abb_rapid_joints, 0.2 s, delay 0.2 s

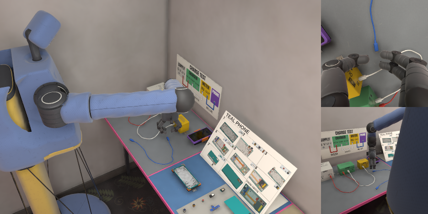R joints 93 21 -116 97 -65 1 6, 726 -38 52, -4 1 -100, -94 33 4, 24, tips 0 -24 158, 15 22 160, -15 23 160. Torso joints 764. Camera 68 -1416 1447, 31 72 -62, 92 -40 0
MoveAbsJ [92.5,20.6,-116.4,97.5,-64.8,1.4,5.7], vmax, fine, tool0;
g_MoveTo 24.1;
Set_thumb [0.0,-24.2,158.5];
Set_index [15.2,22.4,160.3];
Set_middle [-15.2,22.6,160.3];
Set_torso [764.2];

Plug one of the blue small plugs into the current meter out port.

MoveAbsJ [94.0,21.5,-120.8,99.3,-61.2,2.0,-11.0], vmax, fine, tool0;
g_MoveTo 24.2;
Set_thumb [0.0,-24.2,158.4];
Set_index [15.2,22.5,160.3];
Set_middle [-15.2,22.7,160.3];
Set_torso [748.3];
